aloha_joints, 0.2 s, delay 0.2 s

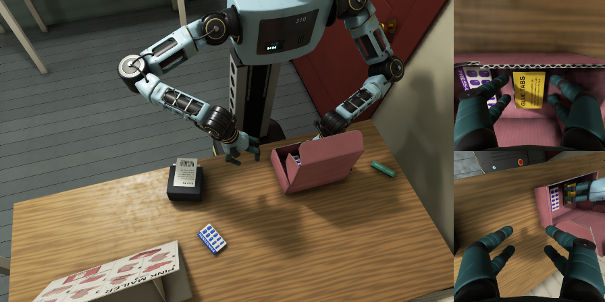R joints 41 77 -48 125 92 -69 -33, 406 -218 194, 11 41 -91, 24 87 42, 49, tips 19 -33 131, 19 33 131, -19 33 131, -19 -33 131. L joints 45 31 -73 103 50 -89 -26, 404 83 36, 2 0 -100, 3 100 0, 62, tips 19 39 131, 19 -39 131, -19 -39 131, -19 39 131. Torso joints 737. Base. Camera 892 -435 1140, -48 15 -87, 28 96 0
[0.788, 0.535, -1.273, 1.790, 0.878, -1.559, -0.447, 0.56, 0.019, 0.039, 0.131, 0.019, -0.039, 0.131, -0.019, -0.039, 0.131, -0.019, 0.039, 0.131, 0.716, 1.338, -0.830, 2.176, 1.599, -1.213, -0.573, 0.44, 0.019, -0.033, 0.131, 0.019, 0.033, 0.131, -0.019, 0.033, 0.131, -0.019, -0.033, 0.131, 0.737, 0.000, 0.000, 0.000]

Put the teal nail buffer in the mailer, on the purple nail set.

[0.840, 0.641, -1.211, 2.150, 0.859, -1.725, -0.282, 0.56, 0.019, 0.040, 0.131, 0.019, -0.040, 0.131, -0.019, -0.039, 0.131, -0.019, 0.039, 0.131, 0.716, 1.338, -0.830, 2.177, 1.599, -1.213, -0.572, 0.45, 0.019, -0.032, 0.131, 0.019, 0.033, 0.131, -0.019, 0.034, 0.131, -0.019, -0.033, 0.131, 0.737, 0.000, 0.000, 0.000]
